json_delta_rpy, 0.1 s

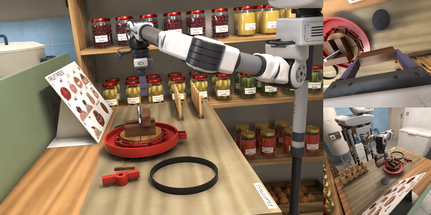R 728 -120 176, 0 0 -100, 3 -100 0, 99. Base. Camera 669 1052 432, 0 -96 -27, -100 2 -8

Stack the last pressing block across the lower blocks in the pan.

{"arm": {"position": {"x": 13.8, "y": 18.9, "z": -1.5}, "rotation": {"roll": 0.1, "pitch": -0.1, "yaw": -0.3}, "grip": 0.81}}
